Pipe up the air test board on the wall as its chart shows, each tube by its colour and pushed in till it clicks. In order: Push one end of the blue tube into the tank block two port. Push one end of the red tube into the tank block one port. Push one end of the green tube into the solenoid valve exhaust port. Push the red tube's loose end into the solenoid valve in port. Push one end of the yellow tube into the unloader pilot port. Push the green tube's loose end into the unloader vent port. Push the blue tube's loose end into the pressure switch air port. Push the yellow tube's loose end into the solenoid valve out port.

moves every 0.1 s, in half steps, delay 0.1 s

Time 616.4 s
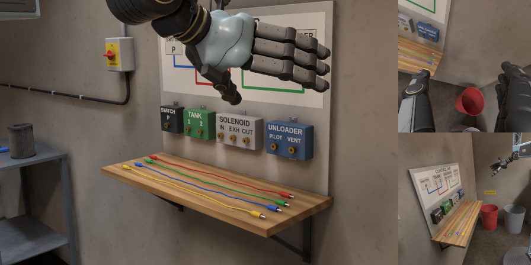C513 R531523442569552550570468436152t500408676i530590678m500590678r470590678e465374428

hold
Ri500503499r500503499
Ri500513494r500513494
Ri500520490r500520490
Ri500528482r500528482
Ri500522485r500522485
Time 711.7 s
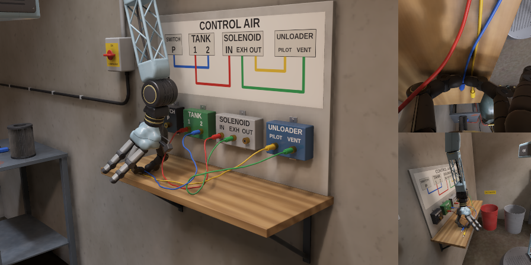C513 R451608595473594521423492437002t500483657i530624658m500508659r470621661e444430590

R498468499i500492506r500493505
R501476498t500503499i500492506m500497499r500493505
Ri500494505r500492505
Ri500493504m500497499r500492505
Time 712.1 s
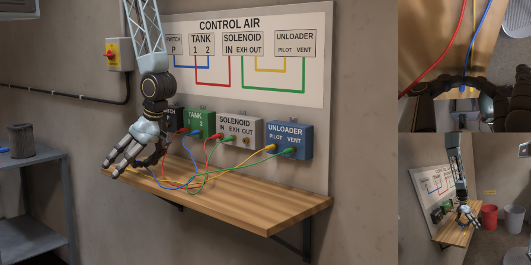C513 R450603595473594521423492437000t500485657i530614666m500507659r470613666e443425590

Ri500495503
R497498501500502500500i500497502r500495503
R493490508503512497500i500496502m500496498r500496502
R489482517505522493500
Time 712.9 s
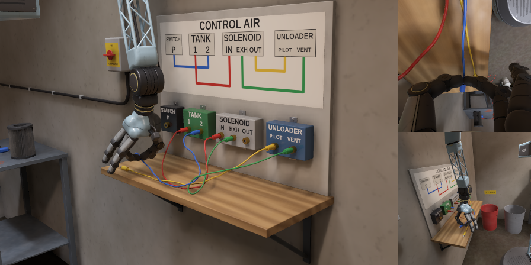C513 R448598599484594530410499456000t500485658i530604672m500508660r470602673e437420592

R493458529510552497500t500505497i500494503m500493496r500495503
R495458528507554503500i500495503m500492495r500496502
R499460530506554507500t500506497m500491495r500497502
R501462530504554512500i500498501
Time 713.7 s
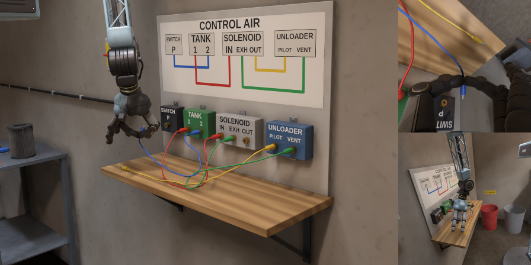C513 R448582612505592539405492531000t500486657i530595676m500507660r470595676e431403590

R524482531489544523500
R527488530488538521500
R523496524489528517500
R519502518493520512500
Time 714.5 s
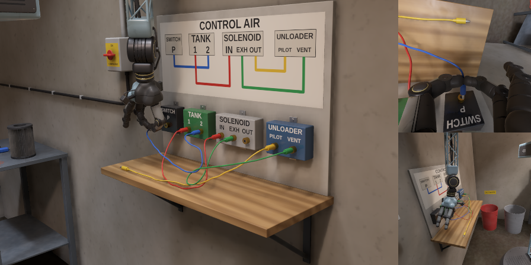C513 R455579621499596527431480569000t500486658i530595676m500507660r470595676e452399574

R501500498500500500500i500505497r500506497
R502504501497502503500i500504497
R504508506493502508500
R510512508489504511500
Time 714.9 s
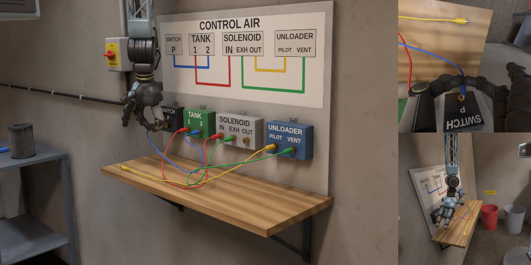C513 R455579621498596526431479570000t500486658i530599674m500507660r470600674e453400574

R513512511489504513500i500502499r500502499
R510510513489504511500i500501500r500501499
R513504511495502507500
R512500509
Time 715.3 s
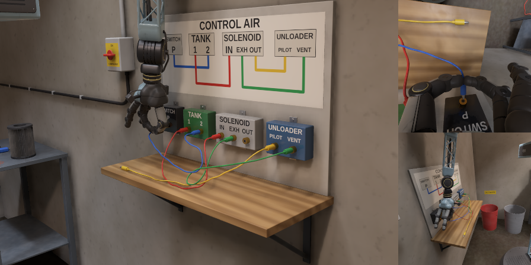C513 R457581624491598519435480573000t500486658i530602672m500507660r470602673e463406567

R508500507
R506500507
R504500506r500501500
R505498504
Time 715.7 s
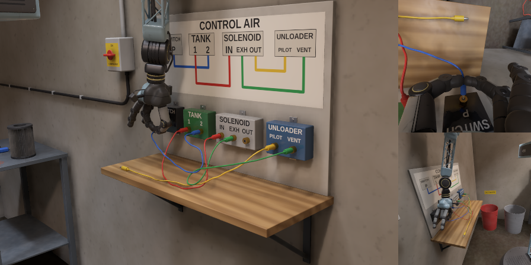C513 R459582625489598518435479573000t500486658i530602673m500507660r470602672e466408565

Rm500495497
R503494503t500504498i500498501m500494497r500497502
R503490503t500505498i500496502m500493496r500495503
R503486503t500505497i500495503m500492495r500494503
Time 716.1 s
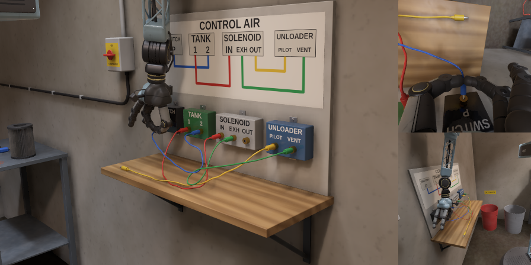C513 R459582625489598518435479573000t500486658i530602673m500507660r470602673e466408565

R505484504t500506497i500495502m500491495
R507486505i500496502m500490494r500497501
R508492507t500507496r500498501
R510496508m500489493r500498501
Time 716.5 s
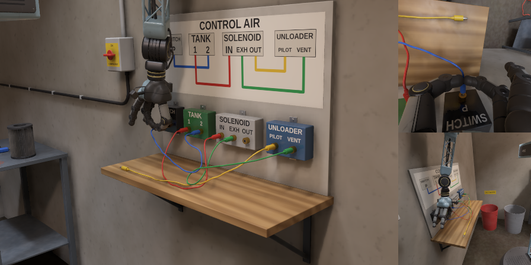C513 R459579626489598518435479573000t500486658i530596676m500507661r470597676e466406564

hold
hold
hold
R511496511
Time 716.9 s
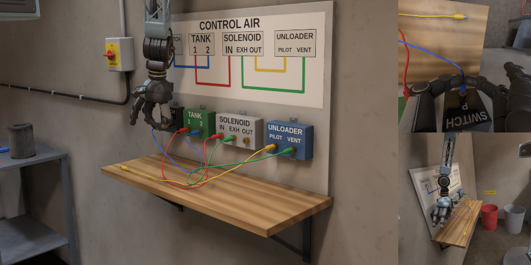C513 R460579626489598518435479573000t500486658i530595676m500507661r470595676e467406564

R519496516
R524496520
R525496523
R527492525
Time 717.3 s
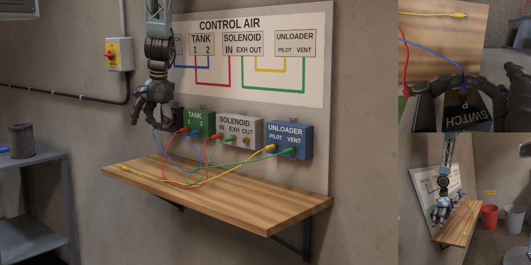C513 R460579627489598518435479573000t500486658i530595676m500507661r470595676e468407563

R527492525
R522494521
hold
hold
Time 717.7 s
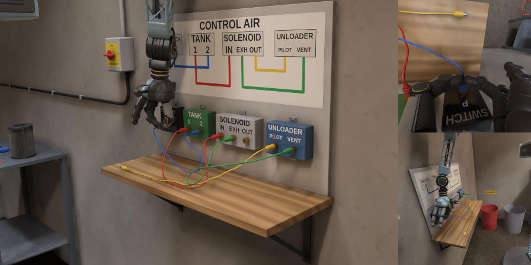C513 R461579628489598517435479574000t500486658i530595676m500507661r470595676e468408563

R510498508501500498500
R499500497500500500500m500489493
R497500497t500504497i500507496m500494495r500508496
R498496495t500498499i500517491m500504498r500517491
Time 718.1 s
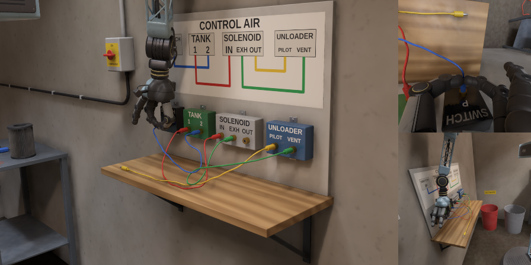C513 R461579627489598517436479574000t500486658i530595676m500508661r470595676e468407563

R494488493t500494500i500522486m500510499r500521488
R488478491503498497500t500493500i500520487m500511499r500523484
R481474484510488495500i500515489
R471476476518478492500i500509492m500504500r500507494
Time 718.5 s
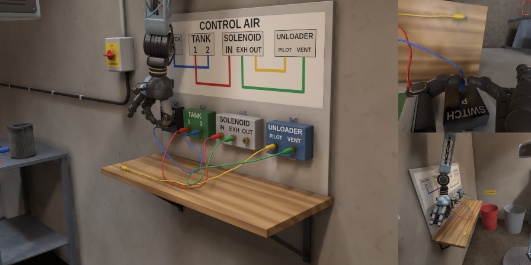C513 R460576626489598519434479572012t500481658i530618662m500517660r470619662e467404563

R466488467523468485500r500504497
R459502467524460482500i500503498
R456516470521456480500i500503497
R462524470517454479500i500505496
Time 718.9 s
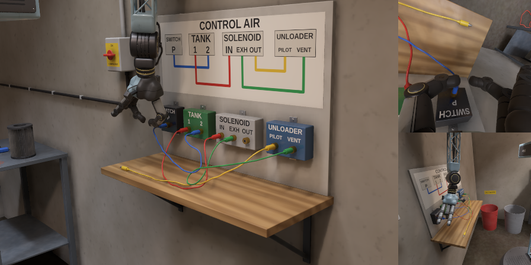C513 R452574620493594533416477549016t500479658i530622659m500519660r470624658e460397566

R465528469511450477500i500502498
R468530468509450478500e431524565
R469532470505450481500
R472536468502448484500
